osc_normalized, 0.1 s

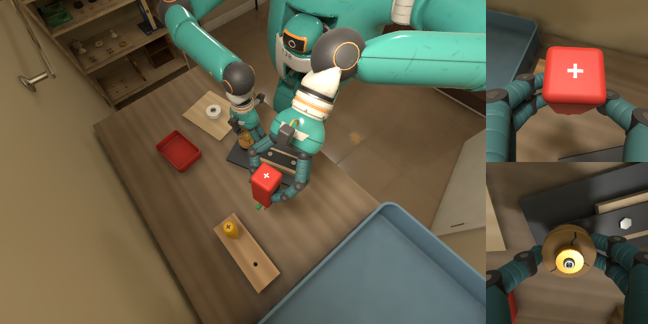R 468 -7 86, 0 3 -100, 9 100 3, 45, tips 0 -31 145, 12 31 146, -12 32 146. L 640 167 287, 70 -4 -71, -8 -100 -2, 36, tips 0 31 145, 12 -22 146, -12 -22 146. Base. Camera 772 230 675, -34 -30 -89, -55 83 -7

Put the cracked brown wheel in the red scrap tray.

[0.049, -0.063, 0.041, 0.001, -0.001, -0.014, 0.52, 0.000, 0.000, 0.000, 0.000, 0.000, 0.000, 0.000, 0.000, 0.000, 0.000, 0.000, 0.000, 0.000, 0.000, 0.000, 0.67, 0.000, 0.000, 0.000, 0.000, 0.000, 0.000, 0.000, 0.000, 0.000, 0.000, 0.000, 0.000]
